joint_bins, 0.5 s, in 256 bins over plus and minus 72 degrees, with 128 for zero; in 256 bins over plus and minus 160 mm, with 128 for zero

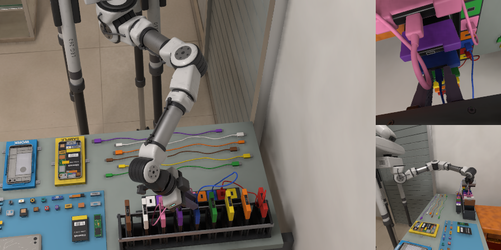R joints -28 105 109 76 -79 -97 -123, 870 51 179, 10 59 -80, -98 20 2, 19. Torso joints 665. Base. Camera 1721 -283 1624, -60 22 -77, 31 95 3

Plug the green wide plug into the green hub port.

122 137 120 140 121 124 132 43 128 128 128 128
